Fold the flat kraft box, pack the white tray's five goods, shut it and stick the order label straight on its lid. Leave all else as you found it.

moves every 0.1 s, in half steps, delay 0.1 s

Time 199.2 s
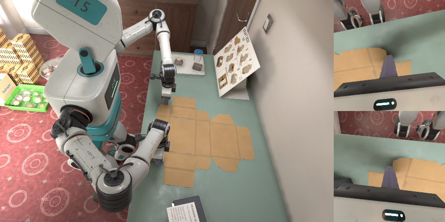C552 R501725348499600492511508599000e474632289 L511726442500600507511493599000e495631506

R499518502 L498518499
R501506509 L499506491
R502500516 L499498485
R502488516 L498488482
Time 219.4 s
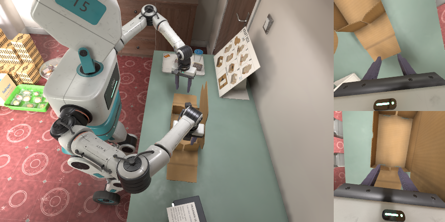C552 R532711371501599516599501488066e485635301 L537718465507600503406505534060e485632518

L507558531502472507500
L504538506502490501500
L503520497
hold
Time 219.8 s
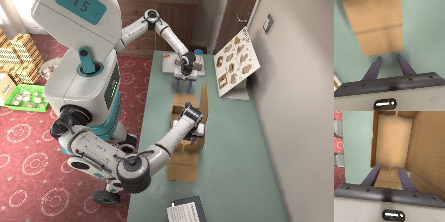C552 R532711371501599516599501488066e485635301 L538730472500600505401500511059e487637517

hold
L500508494500500500500
L500506489500498500500
L499506487
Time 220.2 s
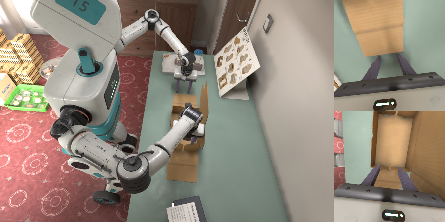C552 R532711371501599516599501488066e486635301 L538730472501600506401500511060e487637517

L499506485
L499506485497500501500
L501506486
L501506486
